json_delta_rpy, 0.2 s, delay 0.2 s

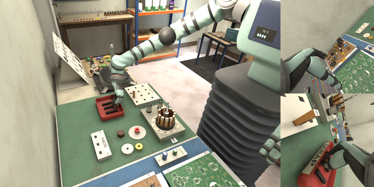R 548 -329 20, 42 0 -91, 0 100 0, 1, tips 12 29 105, 13 49 106, 6 37 58. L 397 243 317, 0 0 -100, -100 0 0, 81, tips 13 10 103, 18 -89 104, 3 -90 105. Base. Camera 715 301 562, -36 -72 -59, -90 43 2

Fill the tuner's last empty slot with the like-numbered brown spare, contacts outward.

{"right": {"position": {"x": 0.2, "y": 0.2, "z": 12.3}, "grip": 0.09, "index": {"index_x": -0.5, "index_y": 1.5, "index_z": 0.0}, "middle": {"middle_x": 0.1, "middle_y": 0.1, "middle_z": 1.3}}}
